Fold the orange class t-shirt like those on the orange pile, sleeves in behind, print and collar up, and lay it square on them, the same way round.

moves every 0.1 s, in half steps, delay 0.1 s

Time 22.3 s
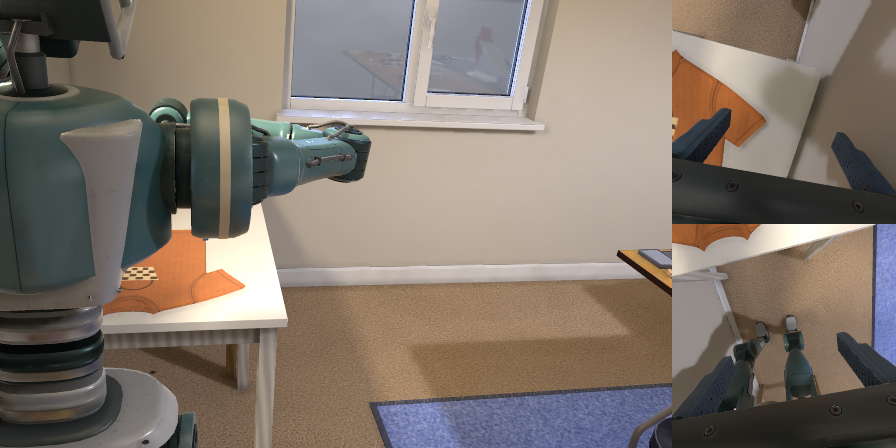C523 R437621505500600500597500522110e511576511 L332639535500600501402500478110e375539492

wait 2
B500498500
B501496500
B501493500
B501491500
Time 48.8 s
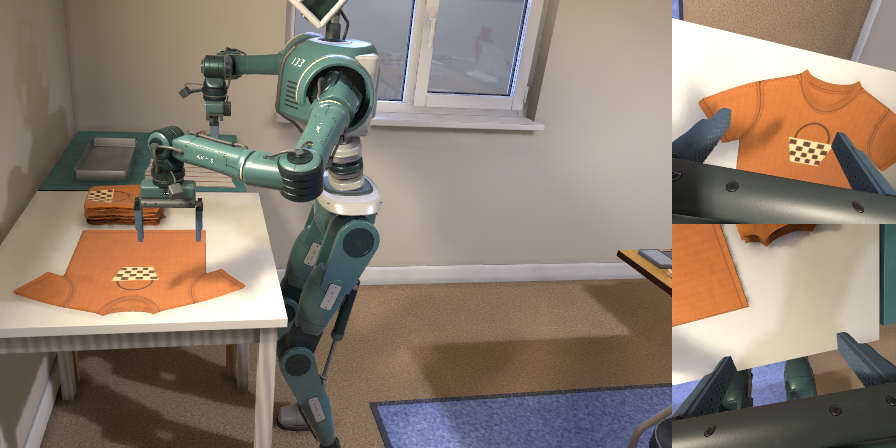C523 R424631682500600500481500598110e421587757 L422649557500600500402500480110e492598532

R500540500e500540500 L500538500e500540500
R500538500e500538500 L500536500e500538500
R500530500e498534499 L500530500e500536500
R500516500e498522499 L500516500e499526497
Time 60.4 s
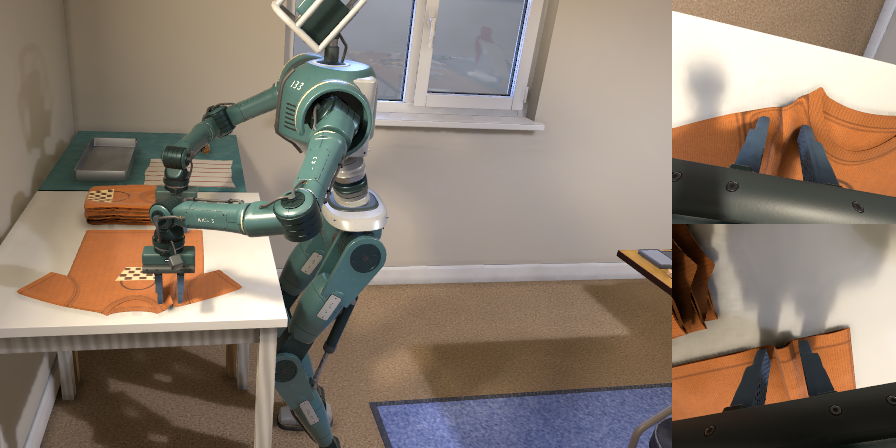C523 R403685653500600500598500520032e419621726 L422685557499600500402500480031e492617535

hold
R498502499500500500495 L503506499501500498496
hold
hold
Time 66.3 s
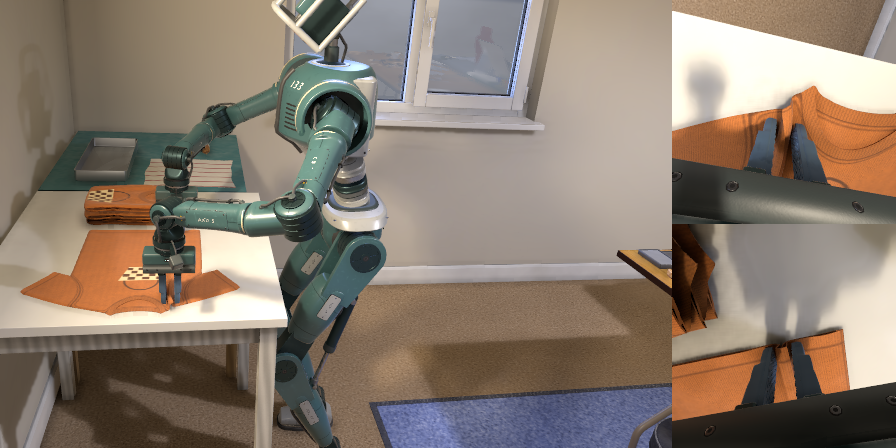C523 R403685653500600500598500521018e418621726 L422685557500600500402500480018e492617535

R498502499500502500495 L501506498500500500496
hold
L503506499
hold
hold
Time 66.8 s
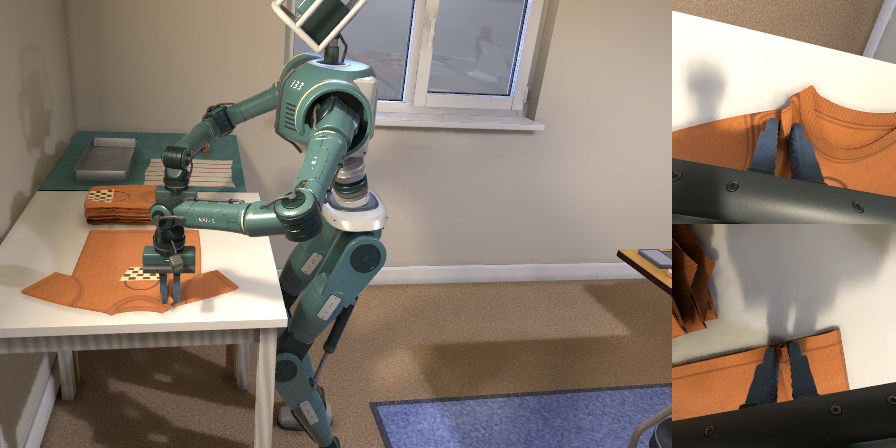C523 R403685653500600500598500520014e418621726 L422685557499600500402499480014e492616535

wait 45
R500502500500500500496 L503506499499500497495
hold
hold
hold
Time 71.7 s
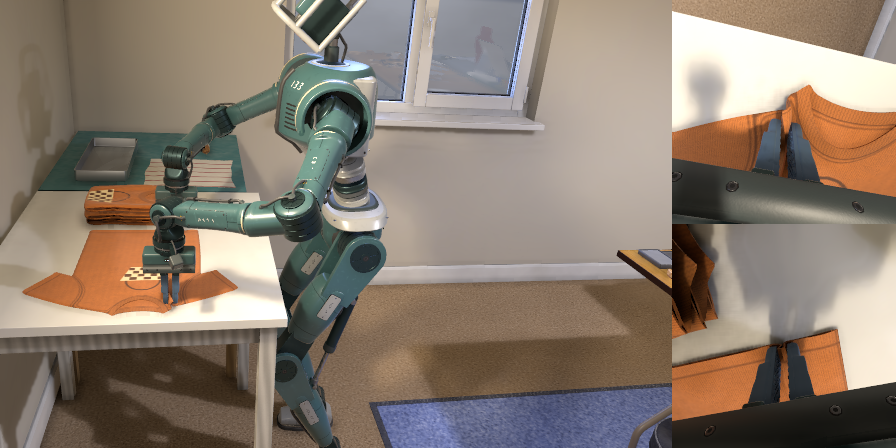C523 R403685653500600500598500520010e419621726 L422685557500600500402500480009e492617535

R500502500501500498495 L501506498500500500495
R500502500501500498495 L501506498500500500495
hold
L503506499501498498500
hold
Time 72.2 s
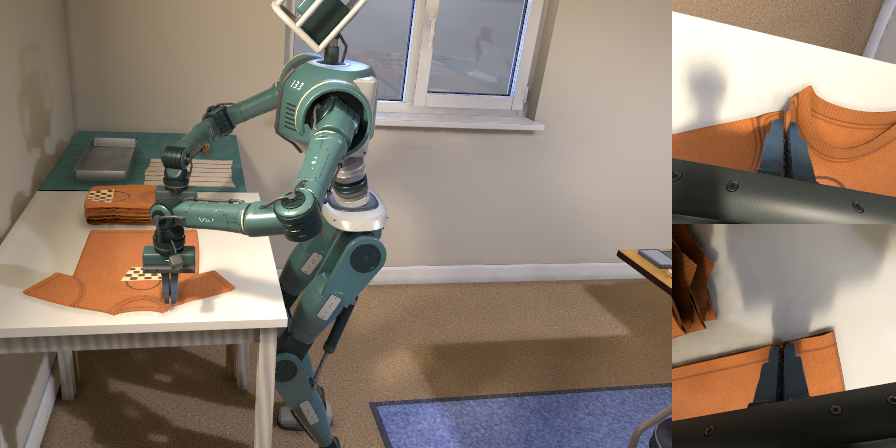C523 R403685653500600500598500520004e418621726 L422685557499600500402499480004e492617535

L503506499501500498490
hold
hold
hold
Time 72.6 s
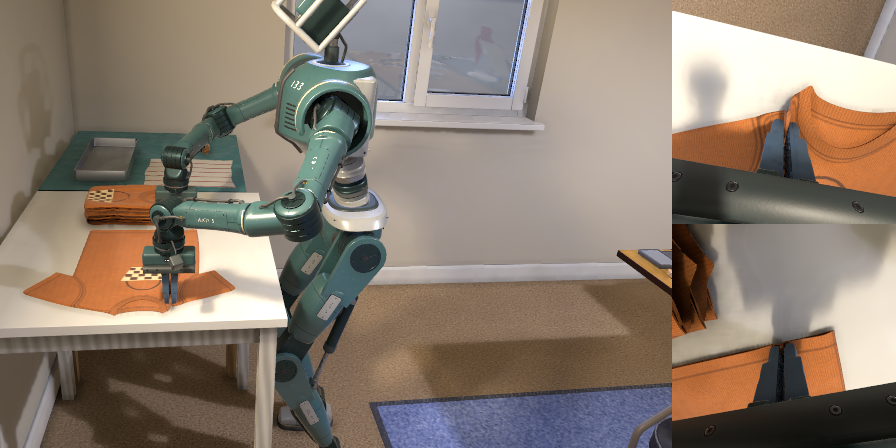C523 R403685653500600500598500520004e418621726 L422685557500600501402500480004e492617535

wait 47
R496494498 L498498499
R494486499 L496490498
R491478500 L493480496
R491474500 L491474495
R489472499 L491470495
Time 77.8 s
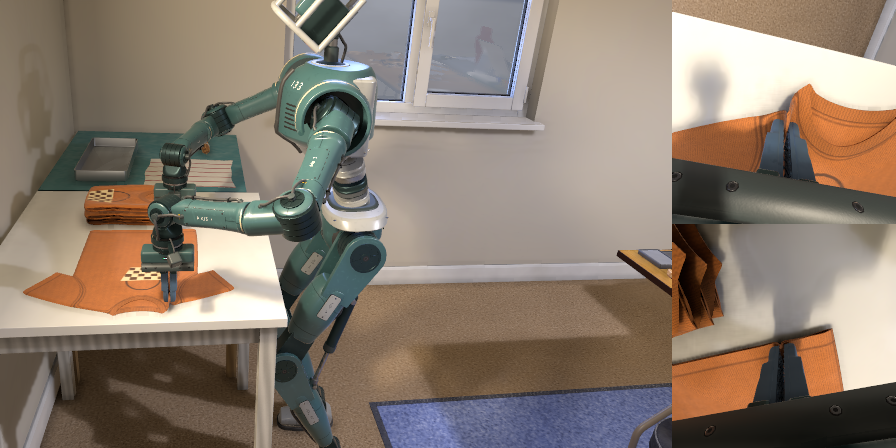C523 R402683653500600500598500520004e418620726 L421683557500600501402501480004e492616535

R488470498 L489470494
R488468498 L487468495
R486468497 L486468497
R484468496 L486468497
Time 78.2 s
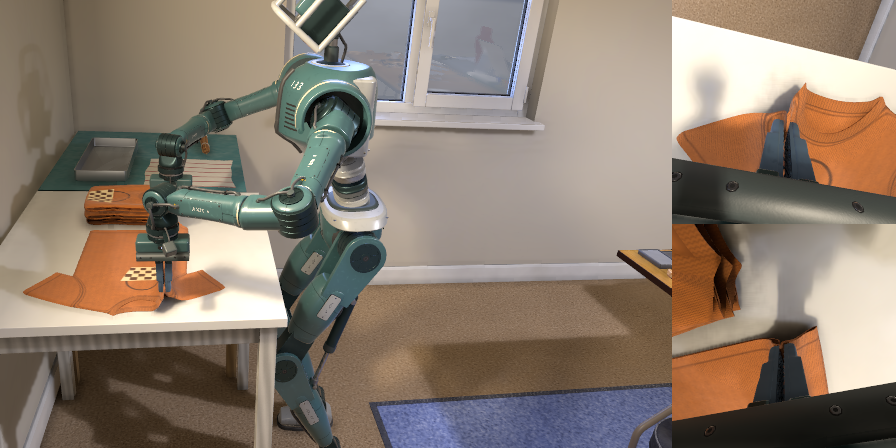C523 R399675653500600500598500520004e416616725 L418675556500600501402500480004e490614535

R484466496 L482466495
R482464495 L480464494
R479464496 L479464496
R479466496500500500500 L478464495497500501500
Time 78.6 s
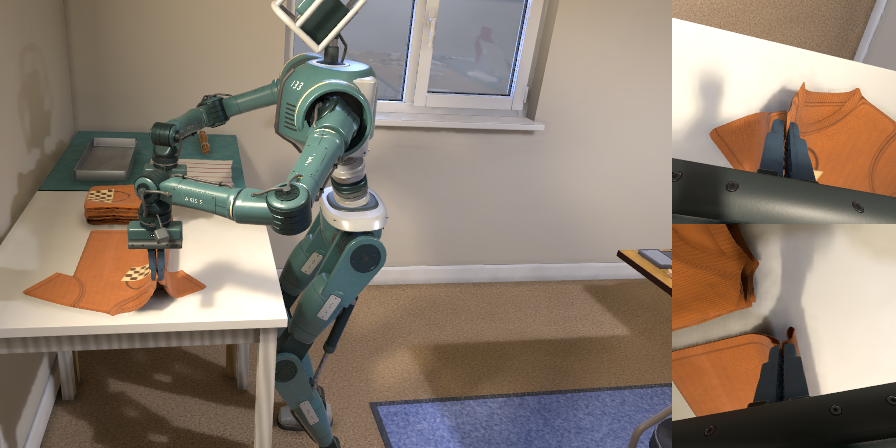C523 R395668652500600500598500520004e414612724 L414667555500600501402500480004e486613535

R478464495 L478464495
R478464495 L476464494
R476464494 L476466494
R476466494 L476466494
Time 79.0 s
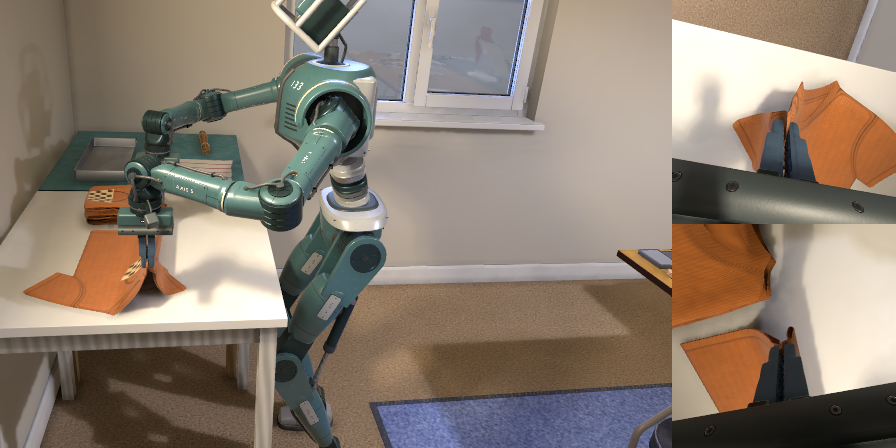C523 R391660651500600500598500520004e412608722 L409659554500600500402500480004e481611536

R475466496 L476466494
R477470497 L476468494
R478470495 L476470494
R476470494 L476470494
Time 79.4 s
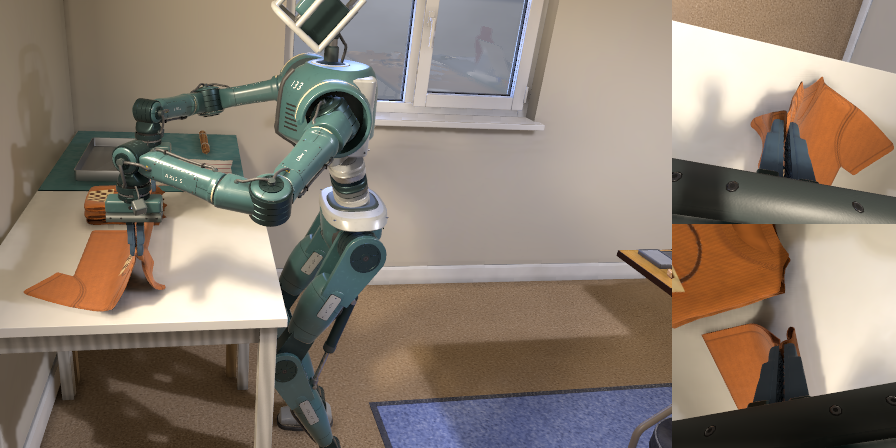C523 R385653650500600500598500520004e411603719 L404652552500600500402500480004e476610538

R475472496 L476472494
R478474495 L476474494
R479476496 L478478495
R479478496 L480478494
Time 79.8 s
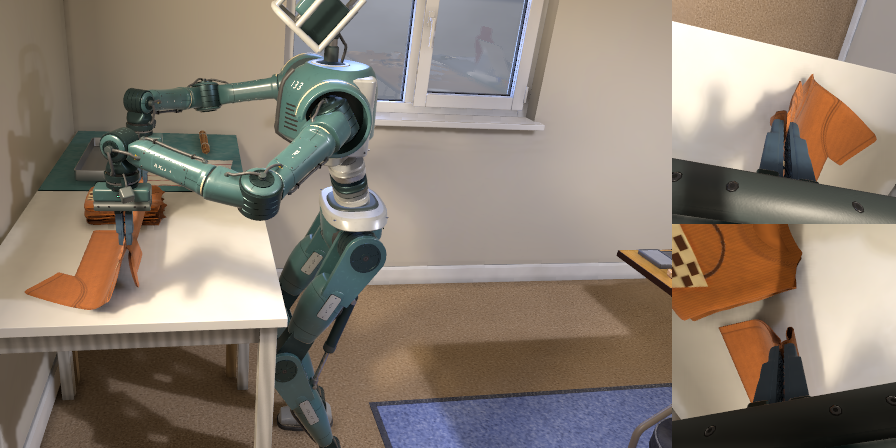C523 R380647648500600500598500520004e410599716 L399646551500600501402500480004e470607540

R481480497 L482480495
R484482496 L484482496
R486486497 L486486497
R492492498 L490492497
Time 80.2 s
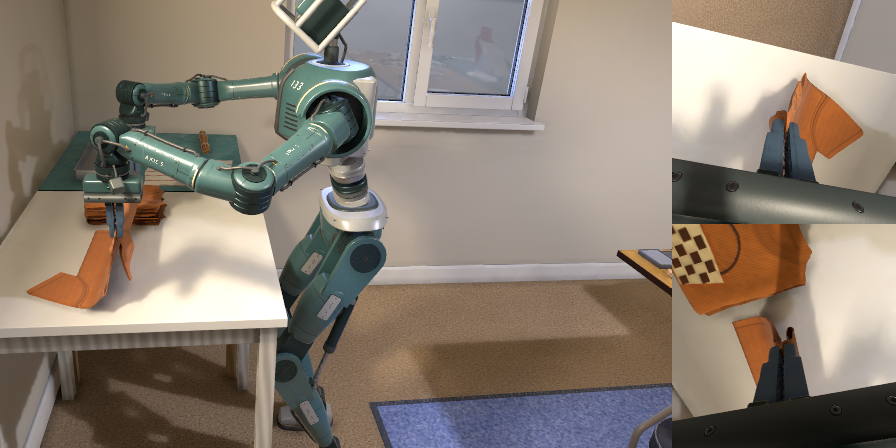C523 R376643648500600500598500520004e410597713 L395642550500600501402500480004e467606542

hold
R500500500
hold
hold
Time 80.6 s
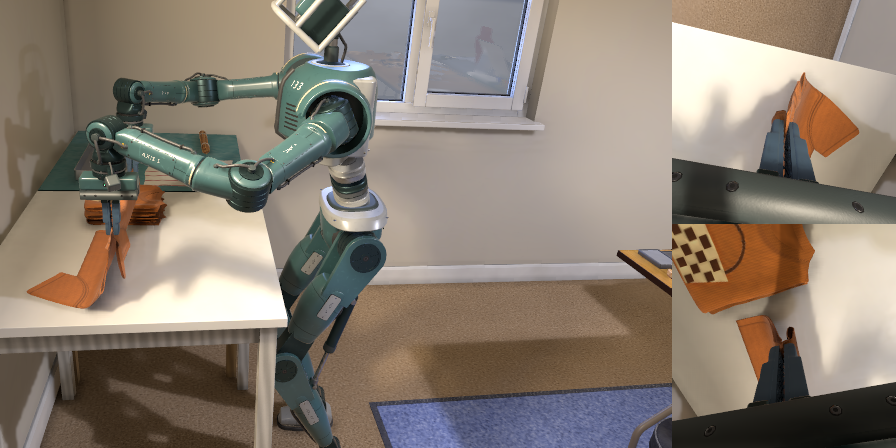C523 R375642647500600500598500520004e410596713 L394641550500600500402500480004e466605542

hold
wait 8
R506502501 L508502502
R513506505 L514506503
R518510505 L519508503
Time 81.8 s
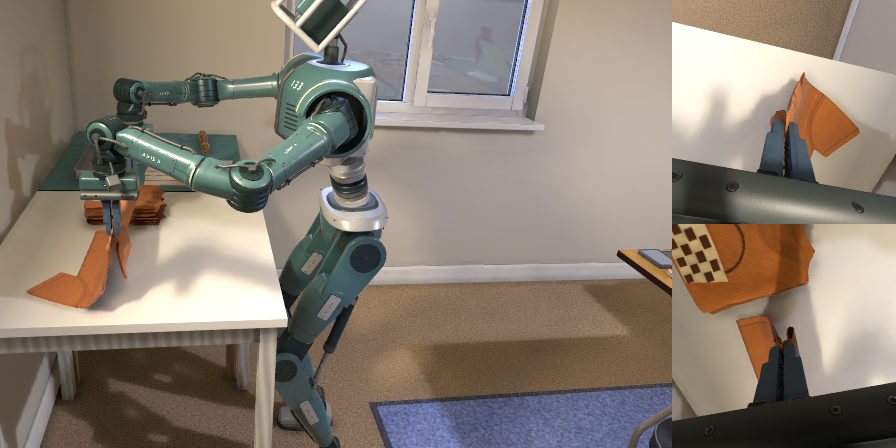C523 R376642647500600500598500520004e410597713 L395642550500600500402500480004e467606542

R518512505 L519510503
R518512505 L521512504
R521512504 L521512504
R522514505 L522512505
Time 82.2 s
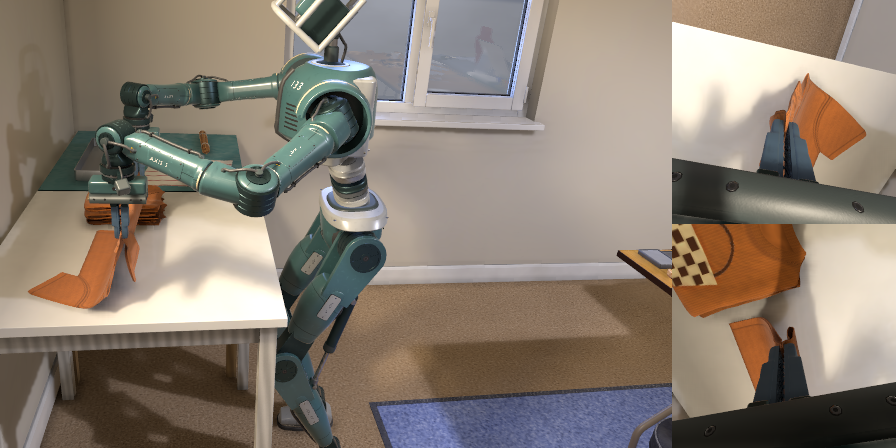C523 R380644648500600500598500520004e410599716 L399644551500600500402500480004e471607540

R522516505 L524514506
R522516505499500502500 L524516506
R522518505498500504500 L522518505501500503500
R521520507500500504500e507522517 L523520503500500504500
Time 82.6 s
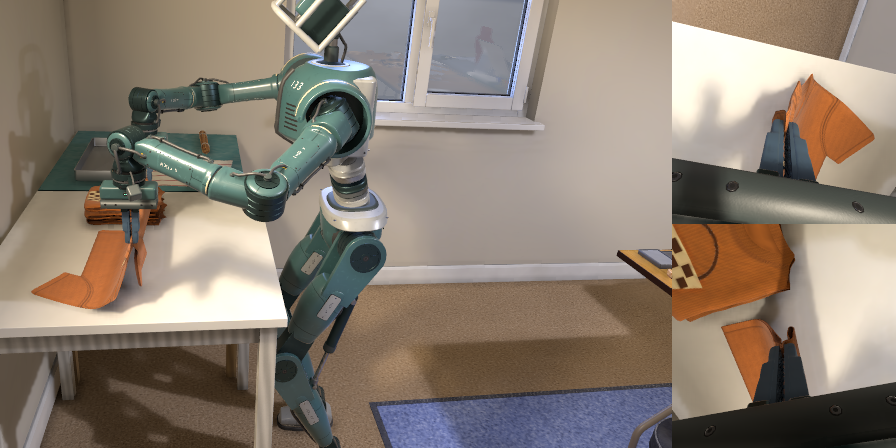C523 R385648650499600500598501520004e411602721 L404647553500600500402500480004e477609537

R522522505500500504500 L524522506499500506500
R524524506500500504500 L524522506
R524524506500500504500 L525522504500500504500
R524524506499500506500 L525524504500500504500
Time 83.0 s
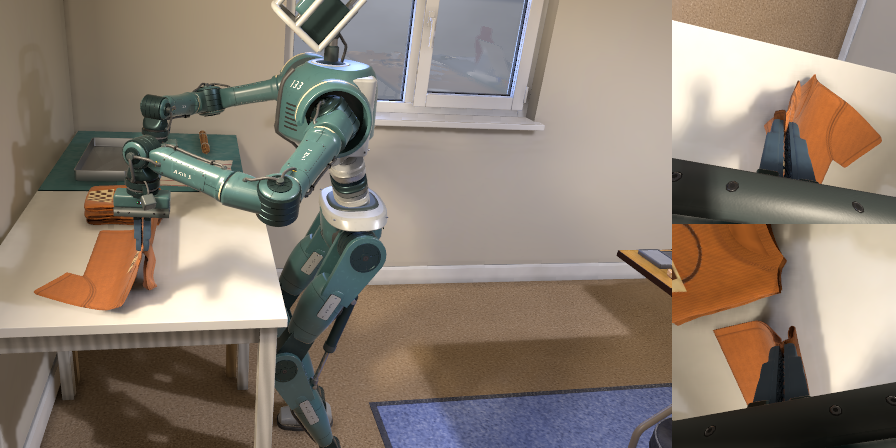C523 R390653651495600499598505520004e412606724 L410652554496600500402496480004e484609534

R524524506497500505500 L525526504499500506500
R524524506497500505500 L526526507499500506500
R524526506499500506500 L526524507499500506500
R524526506500500509500 L524524506498500508500
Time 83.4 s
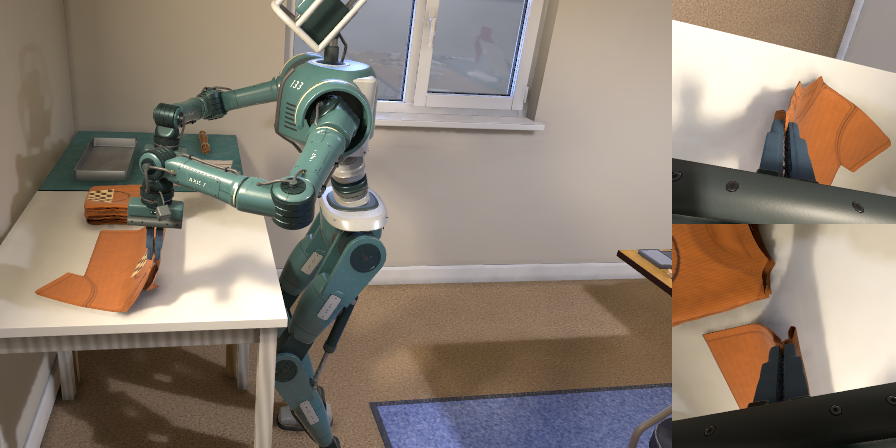C523 R395658652492600498598509520004e413609727 L414657555492600499402492480004e490609533

R524524506500500509500 L524524506497500510500
R524524506498500508500 L526524507499500511500
R524524506497500510500 L527524505500500509500
R524526506497500510500 L525524504498500508500
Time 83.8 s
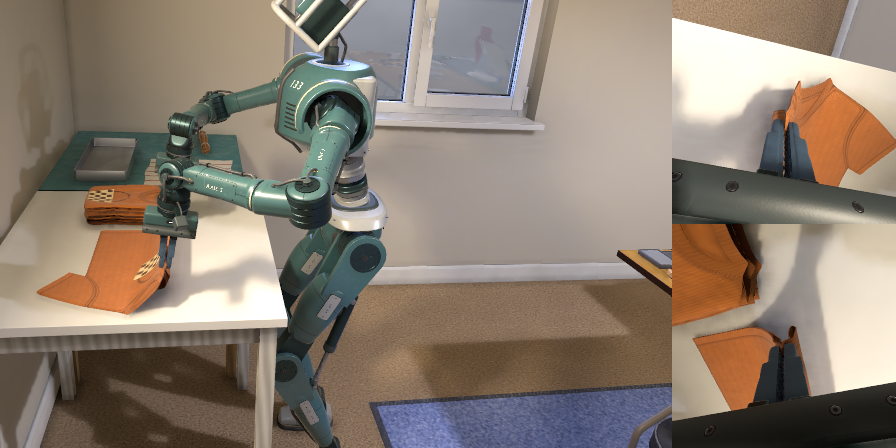C523 R401664653484599496597516520004e415613730 L421663556484599497403483480004e500606530

R524526506499500511500 L524526506497500510500
R522524505499500511500 L524524506499500511500
R522524505497500510500 L524524506499500511500
R522524505497500510500 L522524505497500510500
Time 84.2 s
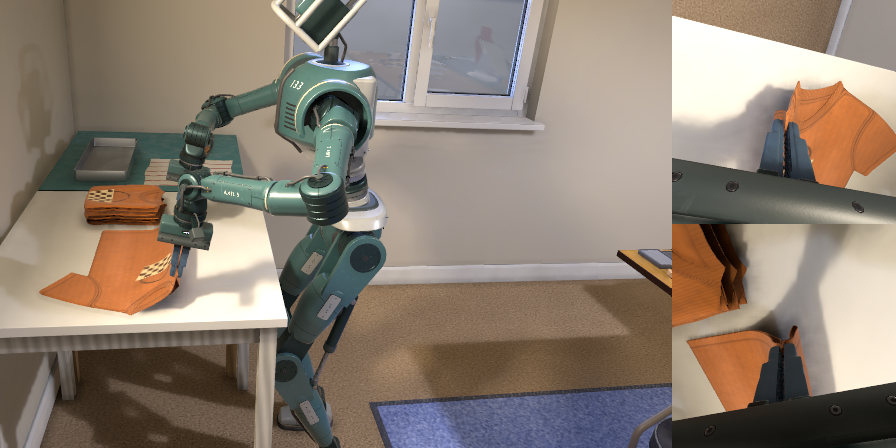C523 R406669654477597495595523520004e417616732 L425668557478597496405477480004e505604529

R522524505499500511500 L522522505497500510500
R522524505500500509500 L522522505499500511500
R520520506498500508500 L522522505499500511500
R521522507497500510500 L521522504500498509500
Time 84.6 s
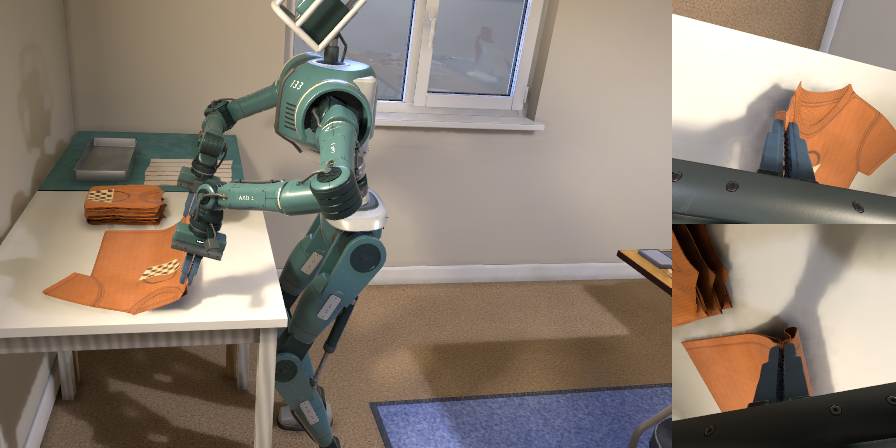C523 R411674655470595494593531519004e419619733 L430673558470595494407470481004e510600528

R520520506499500511500 L521520504498498508500
R519518503500500509500 L521518504498500508500
R519518503498500508500 L521516504498500508500
R521516504498500508500 L519514503498500508500
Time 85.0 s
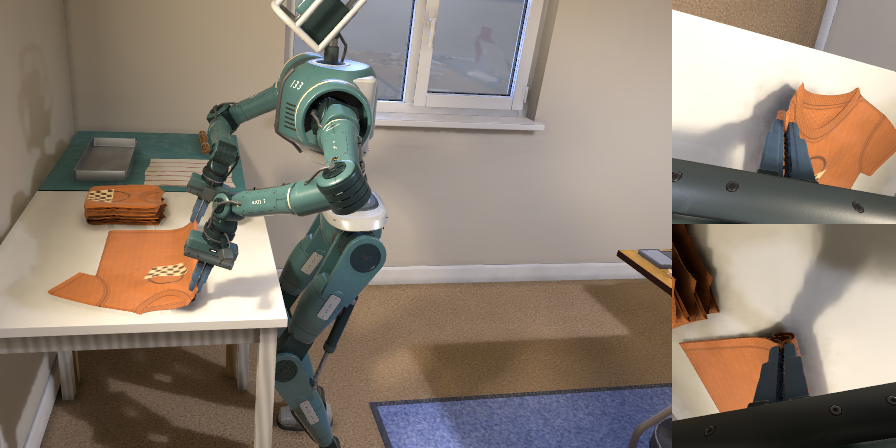C523 R416679656463592492591538519004e421623734 L435678559463593492409462481004e514596528

R520514506499500506500 L518512505498500508500
R518512505499500506500 L519512503499500506500
R516510504499500506500 L519512503499500506500
R514508503499500506500 L516510504499500506500
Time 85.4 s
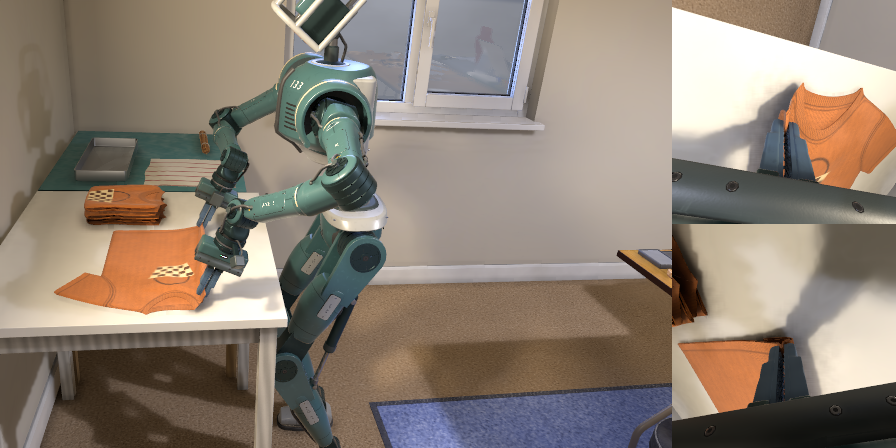C523 R419681657459591491589542518004e423625734 L439681560459591491411458482004e516595528

R512508502 L512508502
R508504502499500502500 L506504501499500502500
hold
hold
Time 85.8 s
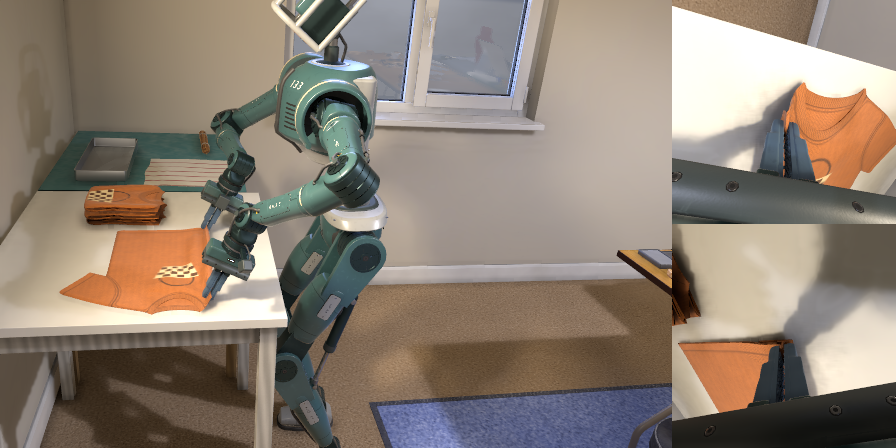C523 R422683658456589490587545518004e424627734 L441682561456589491412455482004e517593528

hold
hold
R500500500500500500510 L500498500500500500510
R500500500500500500515 L500498500500500500515
R500498500 L502498501
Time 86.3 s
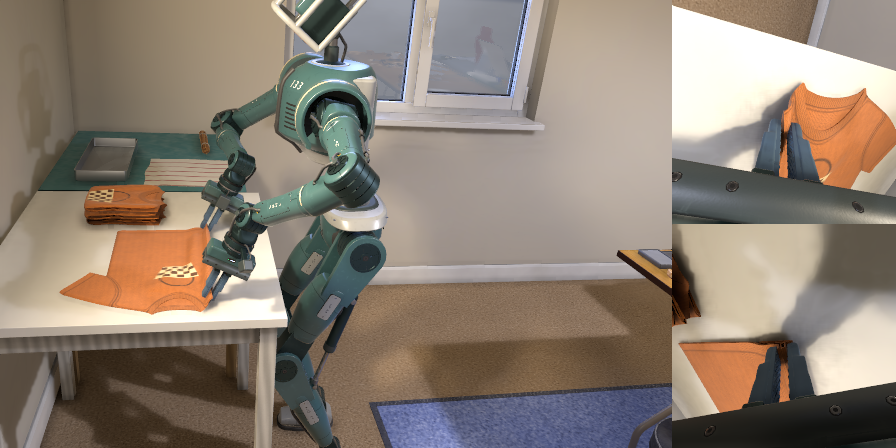C523 R422683658456589490587545518014e424627735 L441682561456589491412455482013e517593528

R502498501500500500506 L502498501500500500506
R502498501 L502498501
R502498501 L502496501
R504494500 L504494500
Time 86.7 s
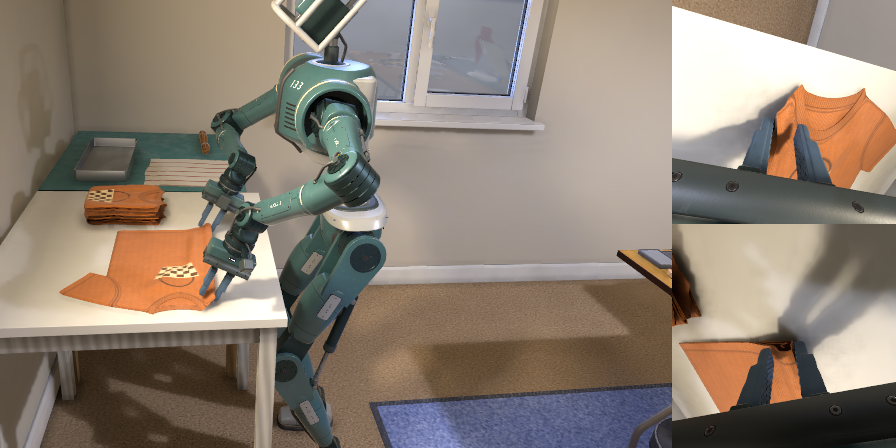C523 R422682658456589490587545518024e424627735 L442682561456589491412455482024e517593528

R509490500 L508492502500500500503
R511488501 L512490504
R511488501500500500504 L512488502
R510490503 L511488501
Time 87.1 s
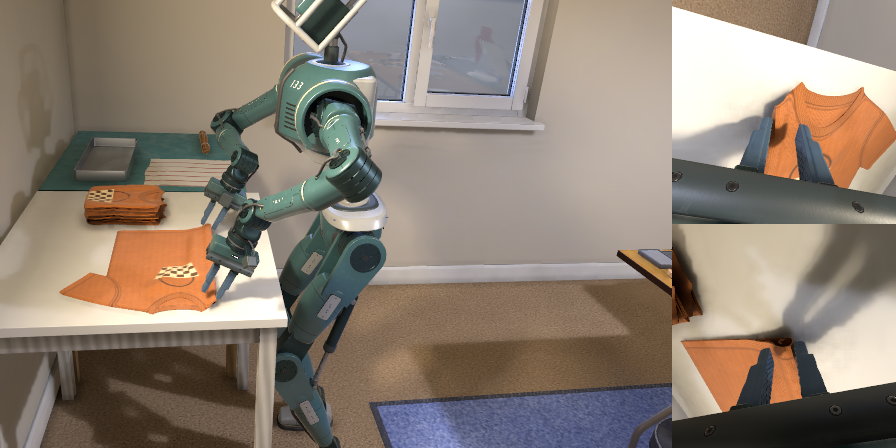C523 R424680658456589490587545518026e424627734 L444679561456589491412455482027e517589528

R510490503500500500506e493490496 L511490501500500500505
R510484503502500496500 L509484500502500496500
R508478502503500490503 L506478501502500492503
R506476501502500488500 L504476500501500489500
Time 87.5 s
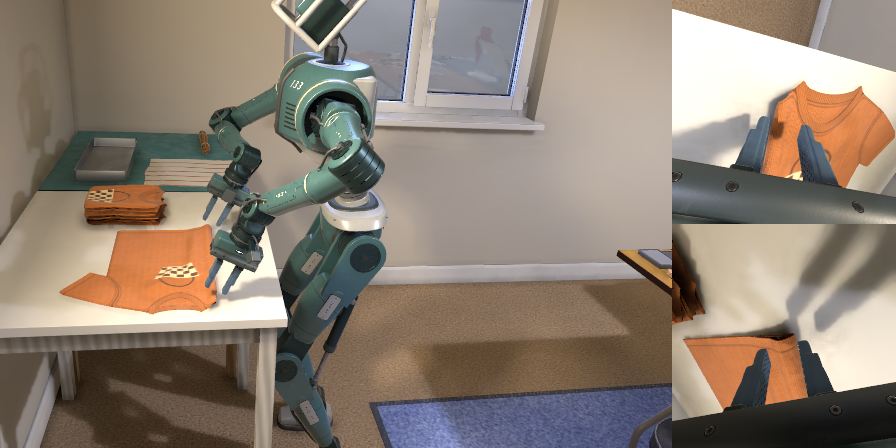C523 R427676659459591491589542518035e422625734 L446676561459591491411458482035e518585528

R504474500502500488505 L504476502502500488505
R495476497503500486500 L496478500503500486500
R484480496504500484505 L482480495504500484505
R478482495505500482500 L476482494505500482500
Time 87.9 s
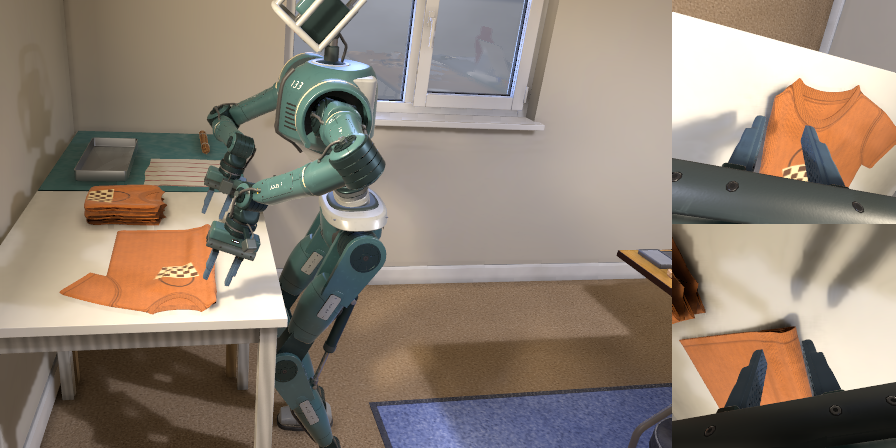C523 R425671658469595493593532519045e420621734 L445671561469595493407468481045e518585528

R478482495503500481505 L478482495503500481505
R478480495502500483500 L478482495503502481500
R479482496504500484500 L479482496504502484500
R488488496503500490500 L488490498503500490500
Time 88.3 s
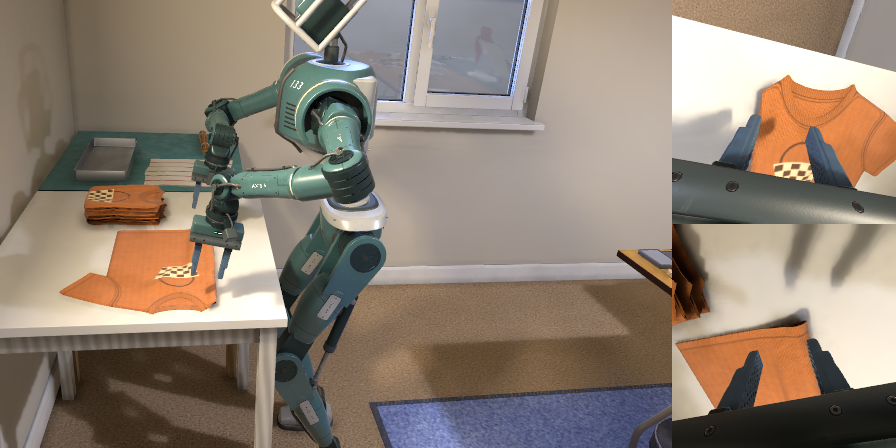C523 R421668658480598495596520520050e419619734 L440667560480598496404480480050e515592528

hold
R500500500
hold
hold
hold
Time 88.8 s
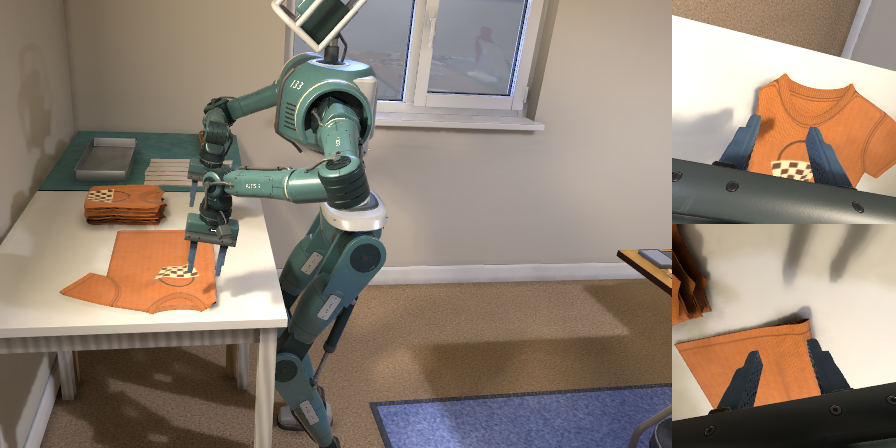C523 R420667657483598496596517520050e418617733 L439666560483599497404483480050e513595528

R490500497501500498496 L488500496499500497496
R478500495501500494500 L477500493500500496500
R468502492502500492500 L471502492501500494500
R464504491502500492500 L466502492502500492500
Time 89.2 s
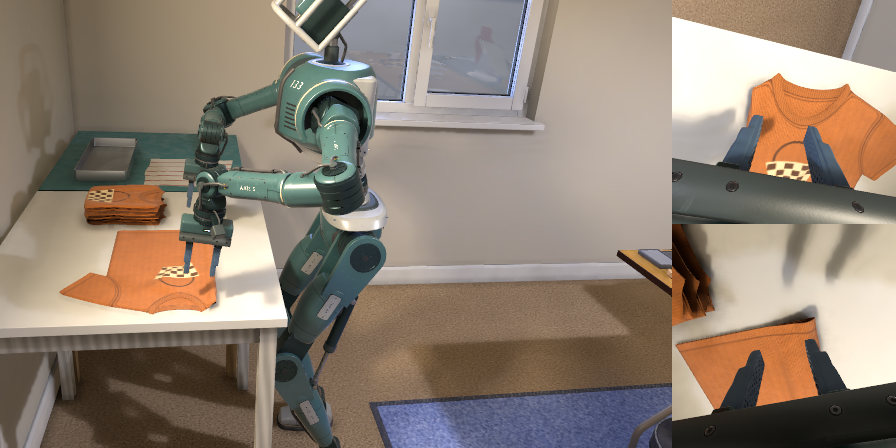C523 R417667656486599497597514520046e418617733 L436666559486599497403485480046e511598528

R463504488502498492500 L463504490502500492500e461536509
R461504489500498491500 L461506489502500492500
R458506490500500491500 L458506490500498491500
R455506490503500490500 L455508490501498489500
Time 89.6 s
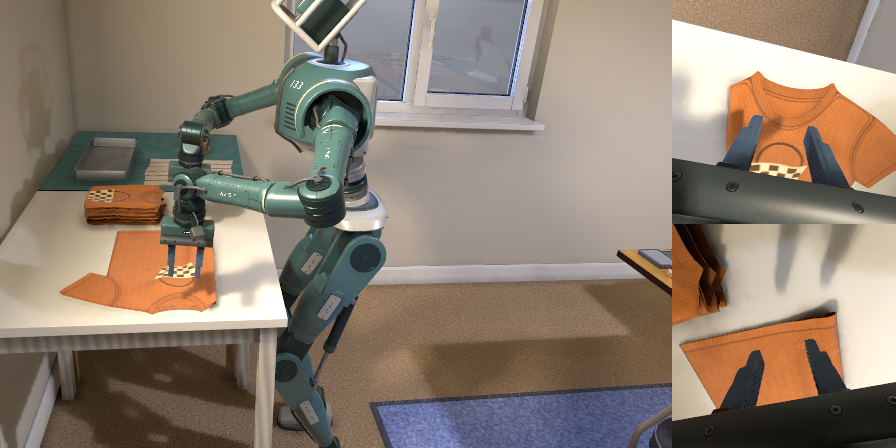C523 R409668654493600498597508521046e416615730 L428668557492600499402492479046e503606530

R455508490503500490500 L455510490501500489500
R458510490500500491500 L458510490502500492500
R458512490501500494500 L457510491501500494500
R455514490 L457514491
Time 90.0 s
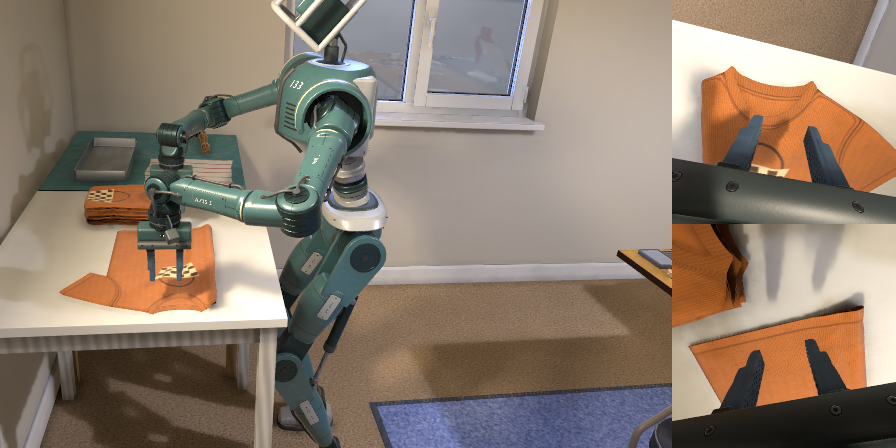C523 R399670652500600500598500521046e415614726 L419670555500600501402500479046e492614534

R457516491 L460518491
R460520491 L462520491499500502500
R465522493 L465522493
R470522493 L468522492
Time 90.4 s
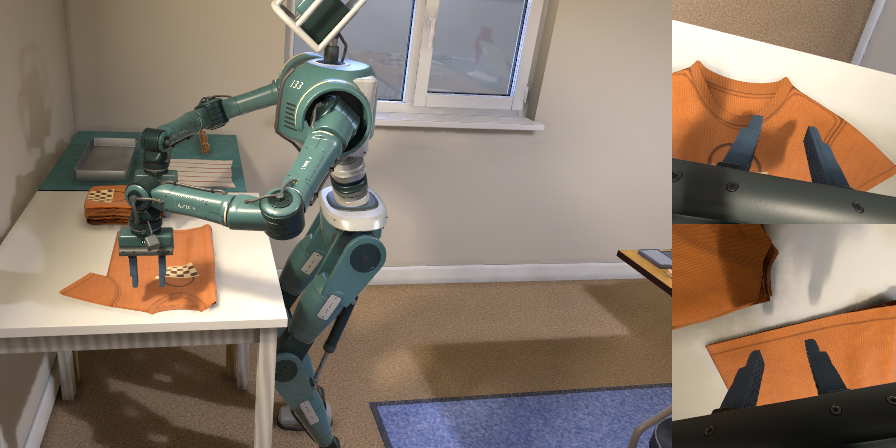C523 R389675649500600500598499521046e415614719 L409674553501600501402501479046e483618539

R473520495 L471518494
R478516495 L477516497
R488508498 L488510498
hold
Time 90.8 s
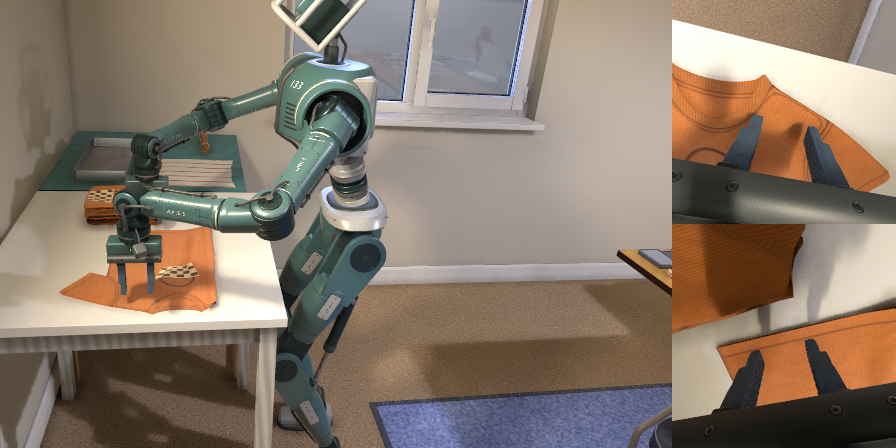C523 R384678649500600500598500521046e415615717 L405678552501600501402501479046e479620541

R500500500
hold
R500502500 L500502500
R501510498 L502510501
R499520497 L502520501
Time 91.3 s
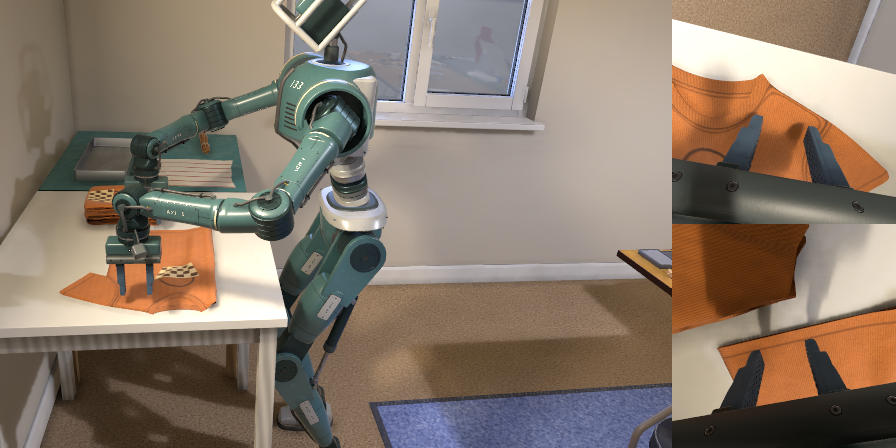C523 R384678649500600500598500521046e415615716 L404678552500600500402500479046e478620542

R497524496 L502526501
R499522497 L501524503
R500518500 L501520503
R500514500 L501514503
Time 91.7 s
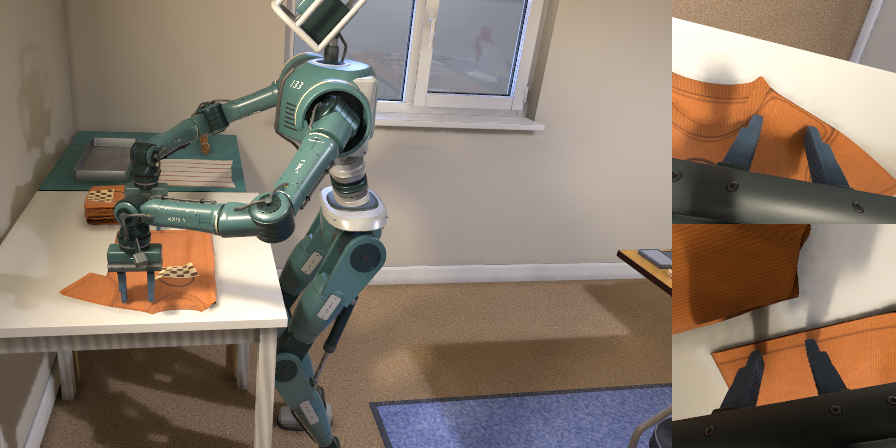C523 R384684648500600500598500521046e416617715 L405684552500600500402500479046e479622543

R500512500 L500510500
R500510500 L500510500
R500506500
hold
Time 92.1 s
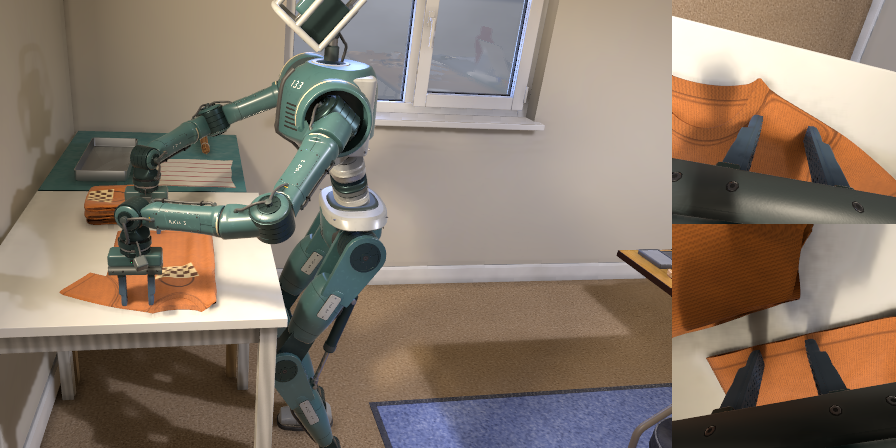C523 R384685648500600500598500521046e416618714 L405685552500600500402500479046e479622543

hold
R500504500500500500496 L502506501500500500496
R502504501500500500492 L504506502500500500492
R504504500 L506506501
R504504502500500500497 L506506501500500500490
R505504503 L506506501
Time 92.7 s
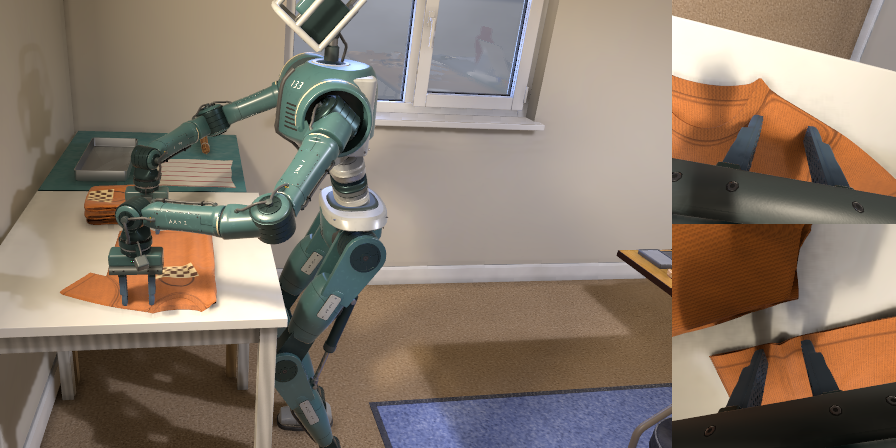C523 R384686648500600500598500521038e416618715 L405685552500600500402500479043e479622543

R505504503500500500497 L504506500501500498495
R505504503 L506508501
R504504502501500498496 L506506501500500500497
R504504500 L506506501
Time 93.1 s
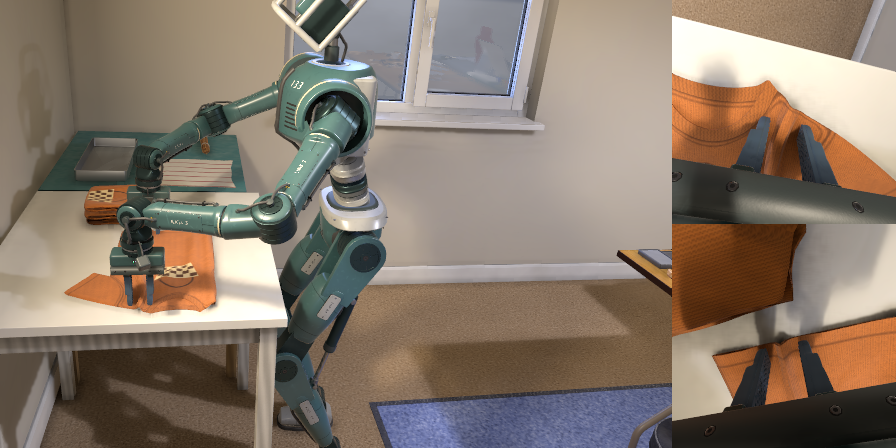C523 R385686648499600500598501521032e416618716 L406685552500600500402500479031e480622542

R504504500500500500496 L506508501500500500496
R505504503 L506506501
R505504503501500498497 L506506501501500498497
R506504501501500498500 L506508501
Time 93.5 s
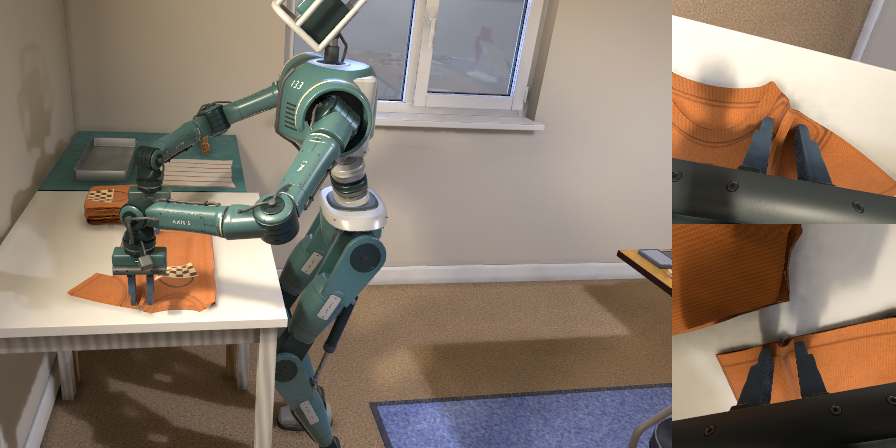C523 R386686648499600500598501522024e416618716 L407685553499600500402499479024e481622542

R506504501500500500496 L506506501500500500496
R505504503 L509506500
R504504502501500498496 L507508499501500498496
R505504503 L506506501501500498500
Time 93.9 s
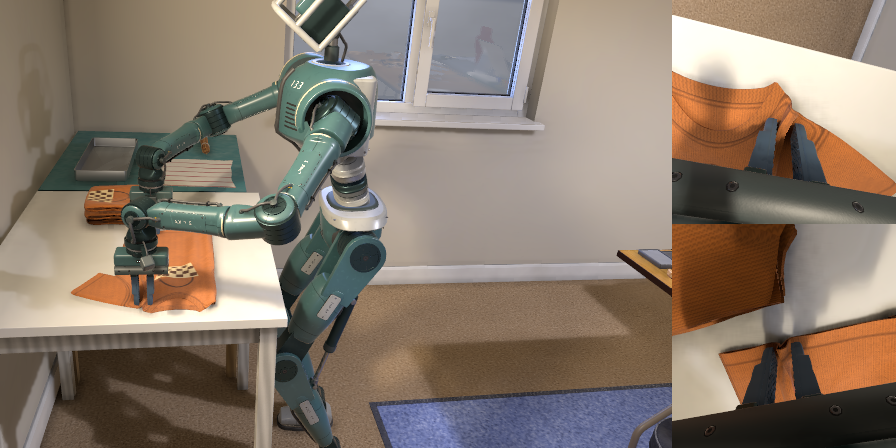C523 R387685649500600500598500522014e416618717 L408685553500600500402500479014e482622541

R506504501500500500497 L506506501500500500497
R506504501 L506506501
R505504503501500498495 L506508501501500498495
R505504503501500498495 L508508502501500498495
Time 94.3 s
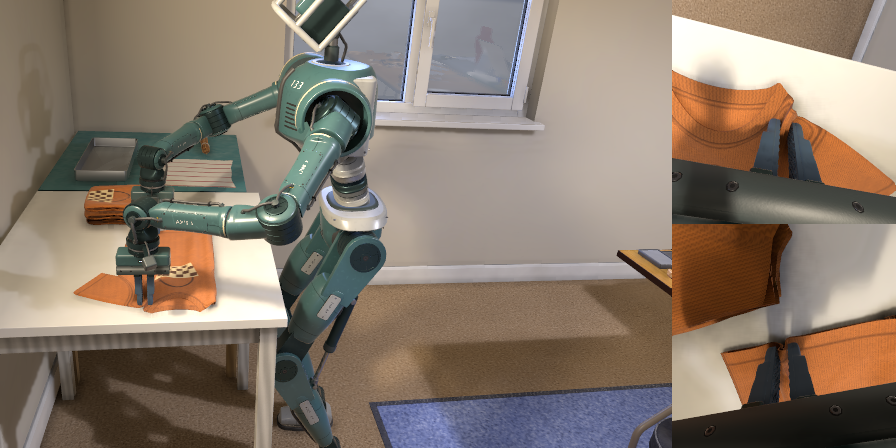C523 R388685649499600500598501522011e417618717 L409685553499600500402499479011e483622541

R505504503 L509508500
R505504503
hold
R502504501
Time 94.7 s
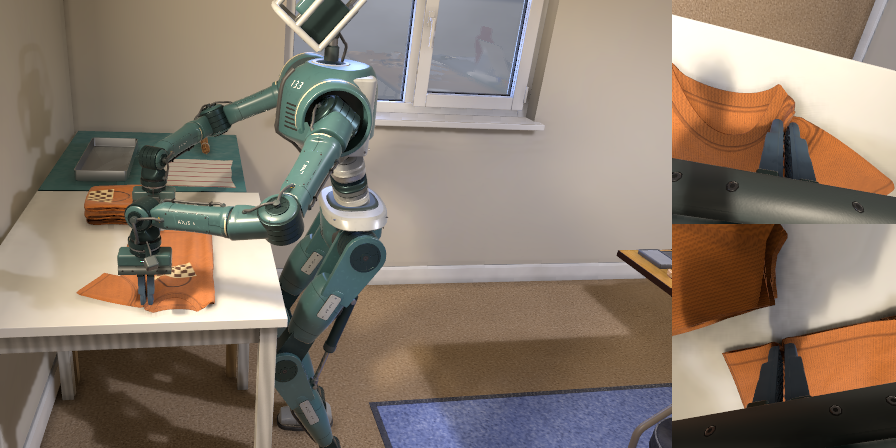C523 R389685649500600500598500522004e417618718 L409685553499600501402499479004e483622541

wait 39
R502496501 L505500498
R504490502 L507494499
R504484502 L504486500
R504480502 L503480499
